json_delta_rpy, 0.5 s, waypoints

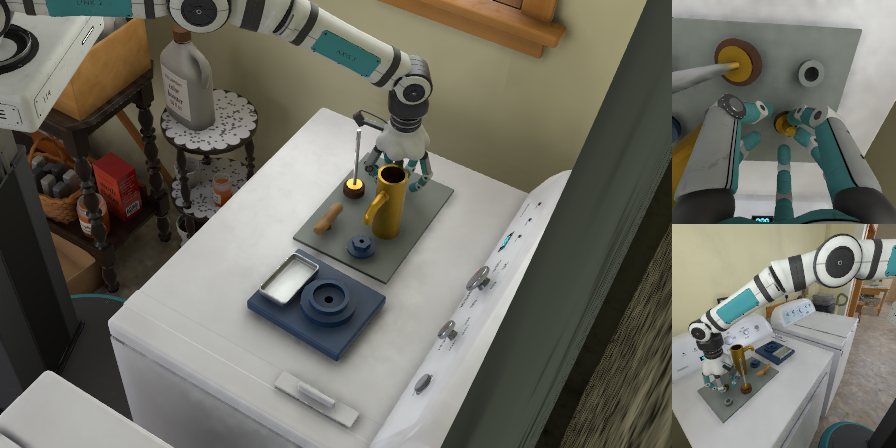R 767 166 45, 0 0 -100, 95 30 0, 43, tips 0 -34 147, 20 -7 147, 12 16 146, -20 28 146, -37 -12 146. Base. Camera 791 -1041 1190, -8 68 -73, 98 17 5

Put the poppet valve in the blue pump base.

{"arm": {"position": {"x": 0.5, "y": -1.0, "z": 2.7}, "rotation": {"roll": 0.1, "pitch": 0.0, "yaw": -0.6}, "thumb": {"thumb_x": 0.0, "thumb_y": -0.5, "thumb_z": -0.7}, "index": {"index_x": -0.3, "index_y": 0.1, "index_z": -0.1}, "middle": {"middle_x": 0.8, "middle_y": -0.1, "middle_z": -0.1}, "ring": {"ring_x": -0.2, "ring_y": 0.0, "ring_z": -0.1}, "little": {"little_x": 0.1, "little_y": -0.1, "little_z": 0.1}}, "base": {"forward": -0.1, "left": -0.3, "turn_left": 0.0}}
